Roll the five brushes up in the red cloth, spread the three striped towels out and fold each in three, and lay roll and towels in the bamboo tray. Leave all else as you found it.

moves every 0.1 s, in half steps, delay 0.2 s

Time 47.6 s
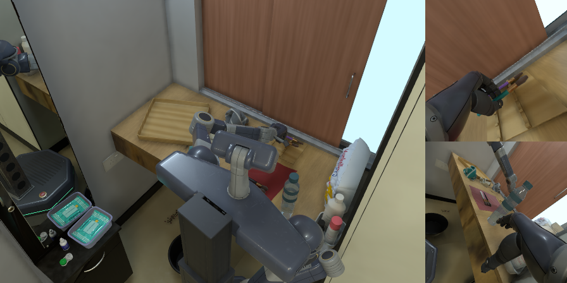C546 R579835432494595530481469593096t515488623i521606624m504606625r487607622l472604602e528834380 L577845580518596523442529424008t516464624i521440625m504442625r487444622l472443610e480776538

L459500443494504505500e462488497
Re503500500 L459502443494504505500e463492495
L460500444494504505500e465490494
L459500443493502504500e466492493
L459502443493502504500e466488493
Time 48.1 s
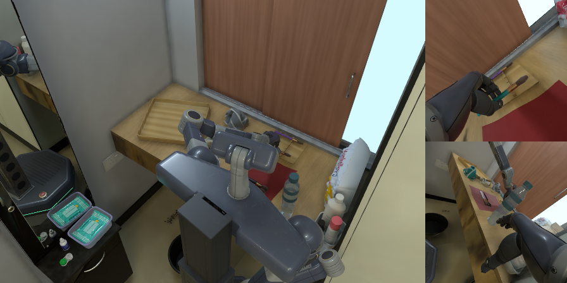C546 R579835432494595530481469593096t515488623i521606624m504606625r487607622l472604602e528834380 L566845565514597518439523424008t516464624i521440625m504442625r487444622l472443610e469773537

L460500444494504505500
L460500444494504505500
L459500443494502505500
L459502443494502505500e472494490
L460502444494504505500e475488490
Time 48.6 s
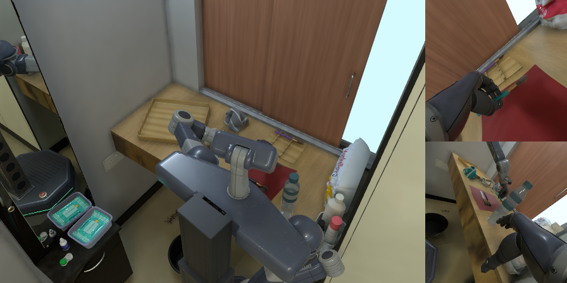C546 R579835432494595530481469593096t515488623i521606624m504606625r487607622l472604602e528834380 L556846551511599513436517425008t516464624i521440625m504442625r487444622l472443610e461772535

L460500444494504505500e472486490
L462500443494504505500t499489497m501504499
L463502447494502505500
L466504453494502505500
L472510460
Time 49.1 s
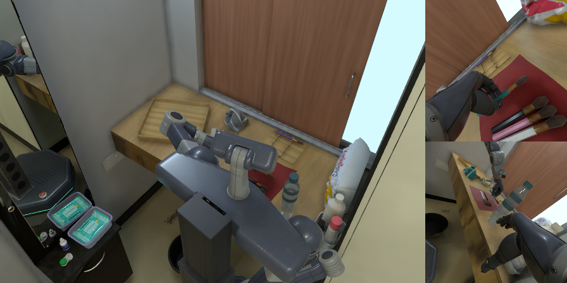C546 R579835432494595530481469593096t515488623i521606624m504606625r487607622l472604602e528835380 L544846534506600507433509426008t516464624i521440625m504442625r487444622l472443610e451770531

L480514469e488514492
L484516477e489514494
L488516481e492518494
L494510487e493510498
L497502494
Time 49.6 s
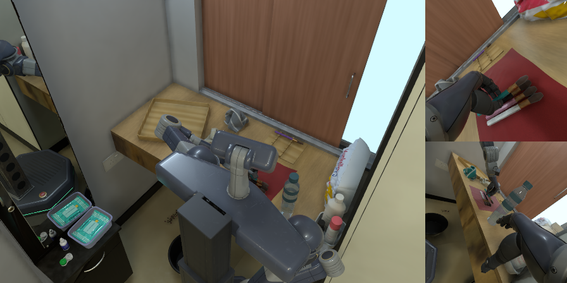C546 R579836432494595530481469593096t515488623i521606624m504606625r487607622l472604602e528834380 L538851527505600505433507426008t516464625i521440625m504442625r487444622l472443610e447774529

hold
hold
L500506500500504500500
L501512501501506501500
L503512503503506503500
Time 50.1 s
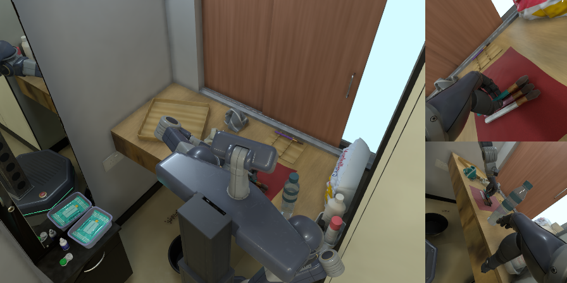C546 R579835432494595530481469593096t515488623i521606624m504606625r487607622l472604602e528835380 L538852526505600505432507427008t516464625i521440625m504442625r487444622l472443610e447774529

L503512503503506503500
L501510501
L501506499
hold
L499504499500500500500
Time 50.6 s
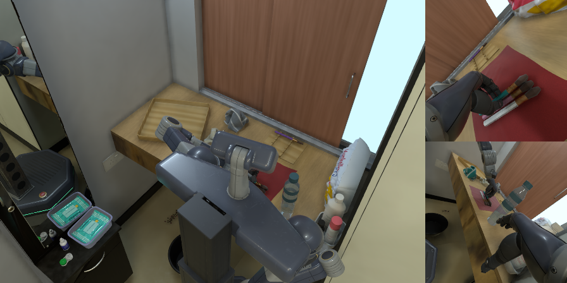C546 R579835432494595530481469593096t515488623i521606624m504606625r487607622l472604602e528835380 L538854528503600506429507430008t515464625i521441625m504442625r487444621l472443610e448775529

hold
hold
hold
Lt499494498i500503499m500502499r501500500
Lt499500500i500501500m500501500r500501500
Lt500502500i500498500m500498500r500498500l500498500
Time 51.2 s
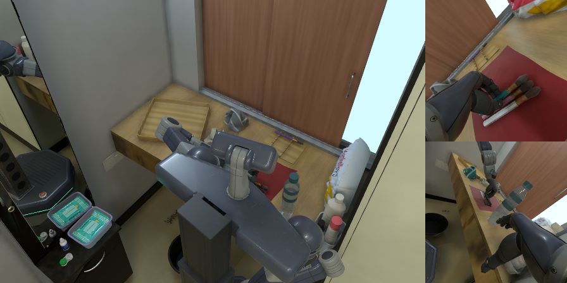C546 R579835432494595530481469593096t515488623i521606624m504606625r487607622l472604602e528835380 L538854528503600507429507430009t515465625i521441625m504442625r488444621l472443610e448775529

Lt500502500i500497500m500497500r499497500l500497500
Lt500503500i500495500m500495501r500495500l500495500
Lt500506500i500495501m500494501r500492500l500491500
Li500498501m500494501
Lt500505499
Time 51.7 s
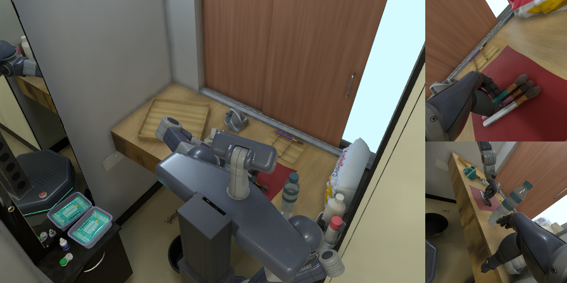C546 R579835432494595530481469593096t515488623i521606624m504606625r487607622l472604602e528835380 L538855528503600506429507430015t515468625i521437625m504438625r487441621l472439610e448775529

Li500501500m500499500l501498500
hold
Lm500501500
hold
L500494497t499499501
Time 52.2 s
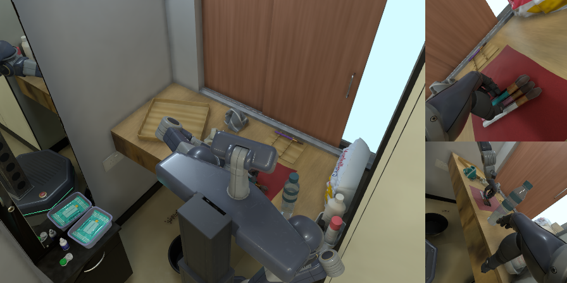C546 R579835432494595530481469593096t515488623i521606624m504606625r487607622l472604602e528835380 L538855528503600506429507430023t515473624i521436626m504434626r487435621l473432610e448775529

L500488497
L501478499t500498501
L503466500t500498500e501468504
L503468500e503470503
L501484499e503482503
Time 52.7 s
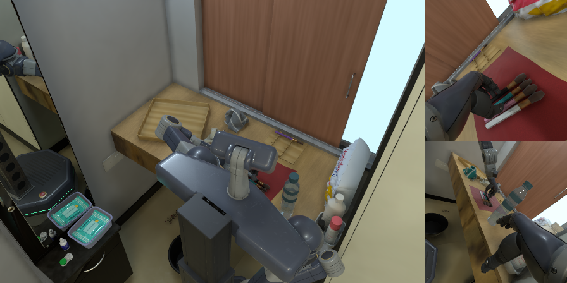C546 R579835432494595530481469593096t515488623i521606624m504606625r487607622l472604602e528835380 L539850528503600506429507430022t515472625i521436626m504435626r487435621l473432610e448771530

hold
hold
hold
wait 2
L516486523
L534474547
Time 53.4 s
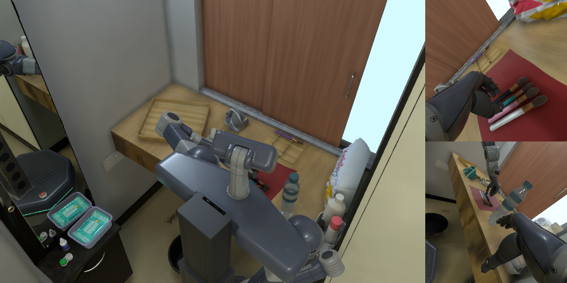C546 R579835432494595530481469593096t515488623i521606624m504606625r487607622l472604602e528834380 L539849528503600506429507430021t515471625i521436626m504435626r487435621l473432610e449769530

L543476556503498497500
L544484557506496495500e532488514
L544492557506496495500
L544496557506496495500
L544500557506496495500
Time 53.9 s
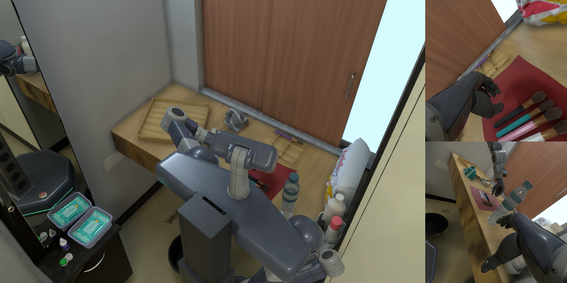C546 R579835432494595530481469593096t515488623i521606624m504606625r487607622l472604602e528834380 L549844542505599509430510429021t515471625i521436626m504435626r487435621l473432610e457764534

L542498559506496495500e532508511
L542498559506496495500e533508510
L542498559506496495500e536510510
L542498559506496495500e538512509
L544498557506496492500e536512507
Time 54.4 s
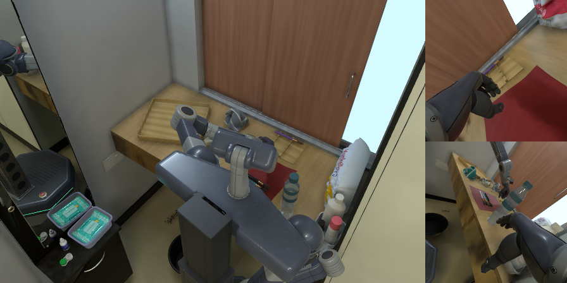C546 R579836432494595530481469593096t515488623i521606624m504606625r487607622l472604602e528834380 L561844559509599513434516427021t515471625i521436626m504435626r487435621l473432610e467767537

L544498557506494492500e538518506
L542498559506494495500e544516506
Re500500500 L542498559506496495500e545516505
L544498557506496495500e542516502
L544498557506496495500e550516501
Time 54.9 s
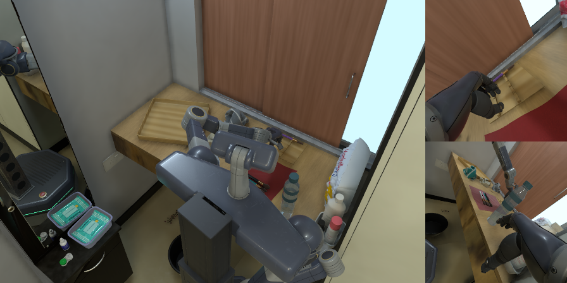C546 R579836432494595530481469593096t515488623i521606624m504606625r487607622l472604602e528835380 L573844576514597518438523425021t515471625i521436626m504435626r487435621l473432610e478771539

L544500557506496495500e550514498
L541502554507496493500e551520497
L536508549506496495500e546524494
L531516540504496496500e547526492
L526522528e546522491
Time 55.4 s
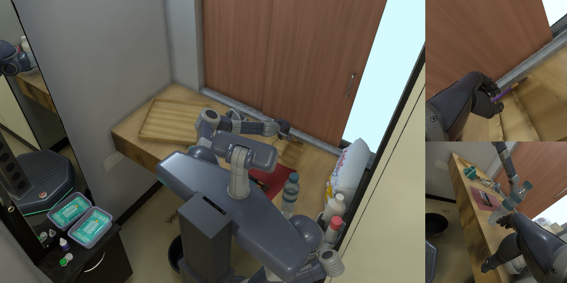C546 R579835432494595530481469593096t515488623i521606624m504606625r487607622l472604602e528834380 L584845591517596523442529424021t515471625i521436626m504435626r487435621l473432610e490774538

L513520515
L503516503
L499512499
L500510497
L500510497
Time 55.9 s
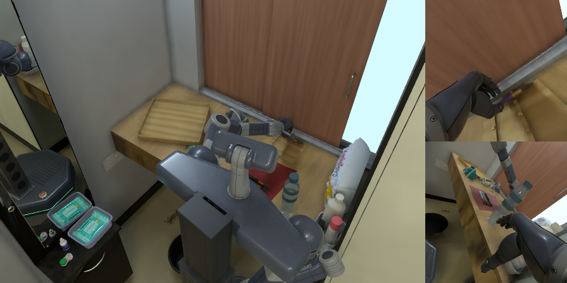C546 R579835432494595530481469593096t515488623i521606624m504606625r487607622l472604602e528834380 L590851598518595525443531424021t515471625i521436626m504435626r487435621l473432610e499779536

L500508497
L499506499
L499506499
L499508499
L500508497
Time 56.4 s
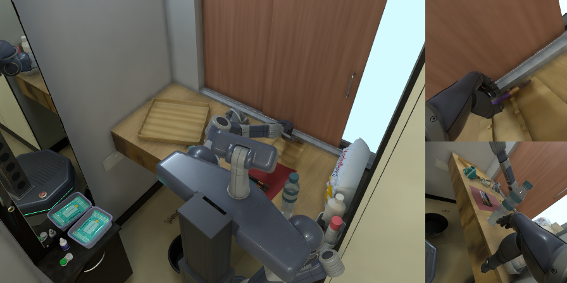C546 R579835432494595530481469593096t515488623i521606624m504606625r487607622l472604602e528834380 L590853598519595525443531424021t515471625i521436626m504435626r487435621l473432610e499782536

hold
hold
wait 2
L497498497500502500500t500496500i500504500m500505500r500504500l500505500
L497500497499502501500t501495499i500503499m500502499r500507500l500507500
Lt500497500i500504500m500504500r500503500l500503500
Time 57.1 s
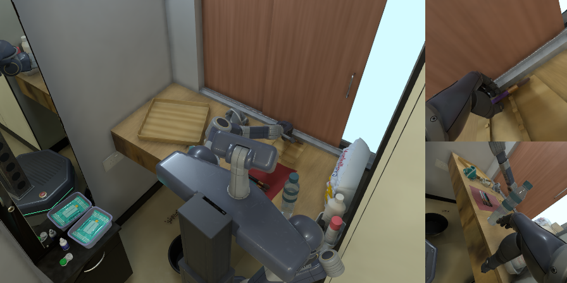C546 R579835432494595530481469593096t515488623i521606624m504606625r487607622l472604602e528834380 L590855598519595525443531424021t515471625i521436626m504435626r487435621l473432610e500783536

Lt500495500i500506500m500506500r500505500l500506500
Lt500497500i500505500m500505500r500505500l500506500
Lt500496500i500506500m500506500
Lt500498499i500503499m500501499r500506500l500505499
Lt501493498i499504498m500501499r500501500
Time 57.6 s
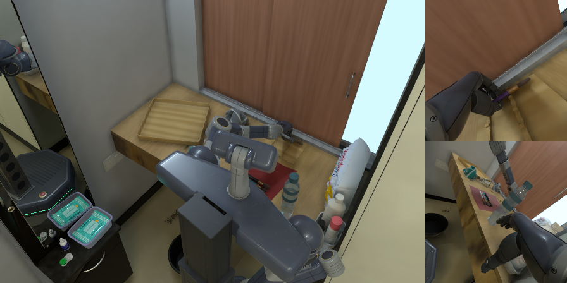C546 R579835432494595530481469593096t515488623i521606624m504606625r487607622l472604602e528834380 L590855598518595524443530424010t515466625i521442626m504442626r487442622l472441610e500782536

Lt501488496i499506497m500502498r500501499
Lt501486496m500503499r500502499l500501500
Lr500501499
Lt501488496i500507498m500503499
hold
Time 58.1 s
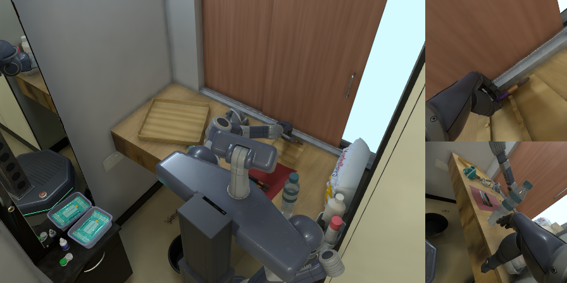C546 R579835432494595530481469593096t515488623i521606624m504606625r487607622l472604602e528834380 L590855598518595524443530424008t515465624i521442625m504443625r487445622l472446609e500782536

Lr501501500
hold
hold
L497488497
L497478494
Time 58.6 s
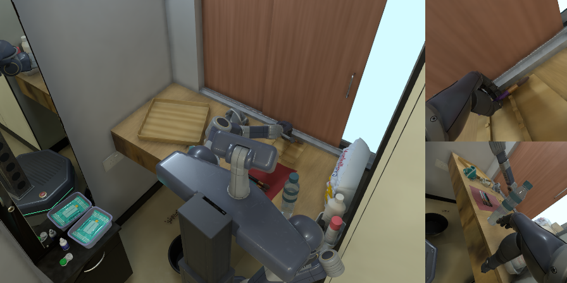C546 R579835432494595530481469593096t515488623i521606624m504606625r487607622l472604602e528834380 L590855598518595524443530424007t516465624i521442626m504443625r488445622l472446609e500782536

L493470490
L488468484
L479468473t500489496e464476508
L472474460e459478508
L464480451499500501500e452482506
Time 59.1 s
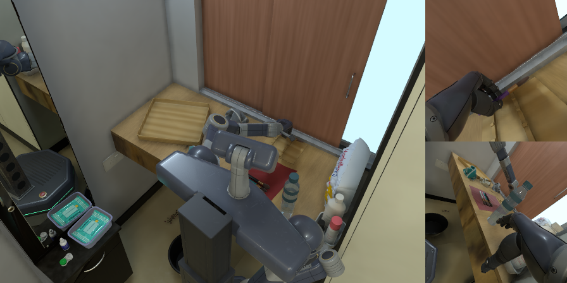C546 R579835432494595530481469593096t515488623i521606624m504606625r487607622l472604602e528834380 L588849595518595524443531424007t516465624i521442626m504443625r488445622l472446609e494778538

L460488444497502503500e449486503
L459496443496504504500e449492500
L458500441494504503500e453494499
L456502440494502503500e458494498
L456502440496502504500e455496495
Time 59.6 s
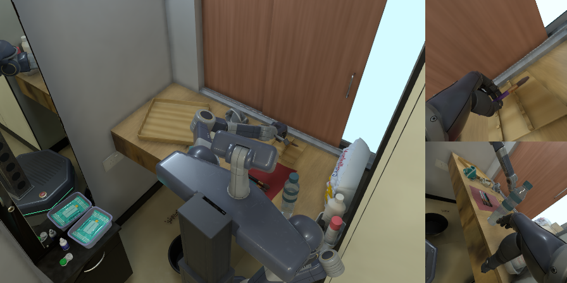C546 R579835432494595530481469593096t515488623i521606624m504606625r487607622l472604602e528834380 L578845581517596522441528424007t516465624i521442626m504443625r488445622l472446609e479774538

L456500440496502504500e456496494
L456502440496504504500e459492494
L458502438496504504500e461494492
L459500440496502504500e462496491
L458500441496502504500t499489497e464498490
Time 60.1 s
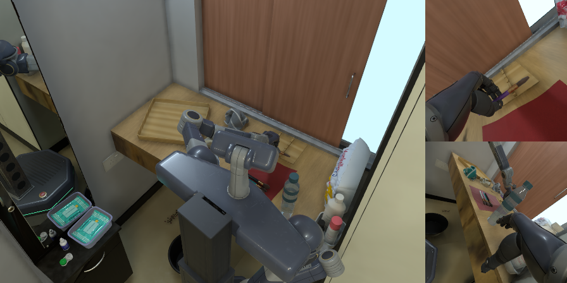C546 R579836432494595530481469593096t515488623i521606624m504606625r487607622l472604602e528835380 L565846565515597518438524425007t516465624i521442626m504443625r488445622l472446609e467774536

L458502441496502504500e464496490
L458500441496504504500e465494488
L456500440496504504500e464494487
L456502440496502504500e464496487
L458502441494502503500e467500484
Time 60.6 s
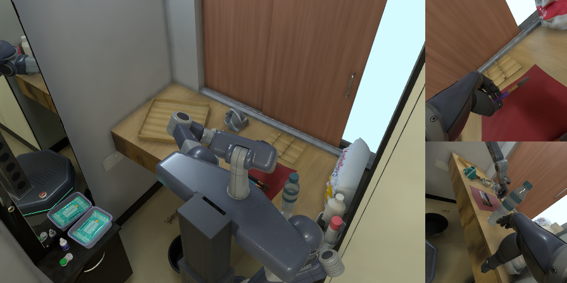C546 R579835432494595530481469593096t515488623i521606624m504606625r487607622l472604602e528835380 L553846549512598514436519426008t515465624i521443626m504443625r488445622l472446609e456773533

L462504446496502504500e472498487
L466506450496502504500
L474508459
L479512468
L483516475
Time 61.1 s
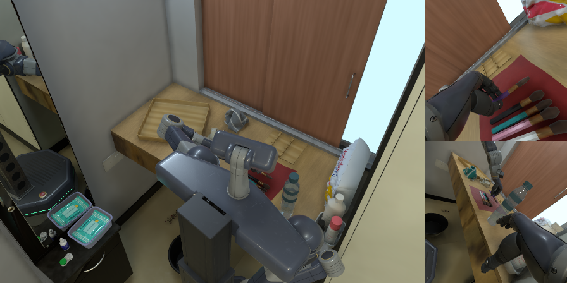C546 R579835432494595530481469593096t515488623i521606624m504606625r487607622l472604602e528834380 L543848534510599510434514426008t515465624i521443626m504443625r488445622l472446609e448774529

L487518482
L492510488
L497502494
hold
hold
